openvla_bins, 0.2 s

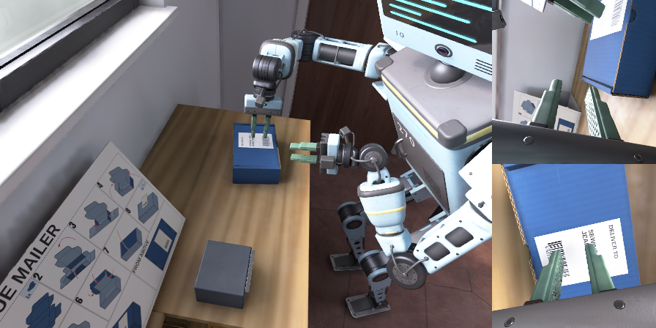R 43 -98 989, -9 87 49, -100 -6 -8, 28. L 141 -34 878, -94 -8 32, 15 75 65, 30. Base. Camera 719, 4 -72 -70

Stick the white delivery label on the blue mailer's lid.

133 137 138 128 134 122 64 128 128 127 128 128 128 70 128 128 128
